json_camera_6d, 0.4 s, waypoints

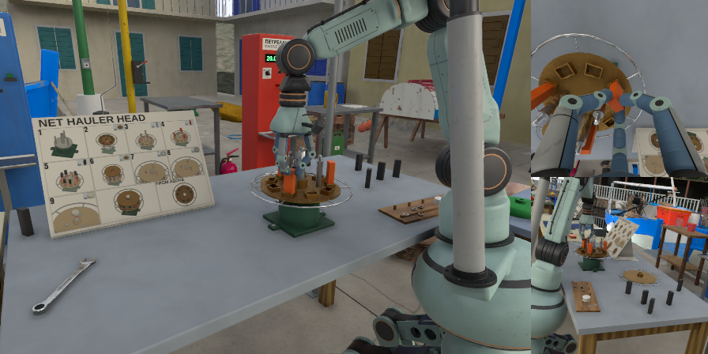R 56 -16 803, -3 96 29, -100 -1 -6, 17, tips 0 -20 146, 8 4 141, -18 10 147. Base. Camera 403, 2 -95 -31
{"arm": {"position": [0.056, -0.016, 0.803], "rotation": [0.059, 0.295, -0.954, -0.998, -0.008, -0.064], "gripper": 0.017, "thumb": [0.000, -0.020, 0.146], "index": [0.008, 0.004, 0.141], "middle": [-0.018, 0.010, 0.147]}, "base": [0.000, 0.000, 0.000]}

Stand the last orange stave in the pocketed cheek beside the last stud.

{"arm": {"position": [0.056, -0.015, 0.803], "rotation": [0.058, 0.295, -0.954, -0.998, -0.008, -0.064], "gripper": 0.024, "thumb": [0.000, -0.024, 0.146], "index": [0.011, 0.006, 0.142], "middle": [-0.021, 0.012, 0.147]}, "base": [0.000, 0.000, 0.000]}
